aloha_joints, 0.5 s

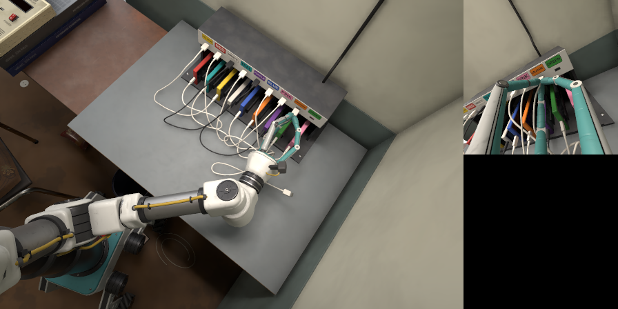R joints 14 -10 60 107 57 -54 82, 569 -559 148, 98 -21 -5, -15 -47 -87, 0, tips 0 -7 198, 6 3 198, -4 3 198. Torso joints 465. Base. Camera 180 -464 841, 32 3 -95, 33 -94 8
[0.240, -0.172, 1.039, 1.872, 1.001, -0.935, 1.425, 0.00, 0.000, -0.007, 0.198, 0.006, 0.003, 0.198, -0.004, 0.003, 0.198, 0.465, 0.000, 0.000, 0.000]

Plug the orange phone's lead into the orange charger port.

[0.233, -0.167, 1.019, 1.870, 0.984, -0.915, 1.367, 0.07, 0.000, 0.008, 0.192, -0.013, -0.007, 0.190, 0.013, -0.007, 0.190, 0.465, 0.000, 0.000, 0.000]
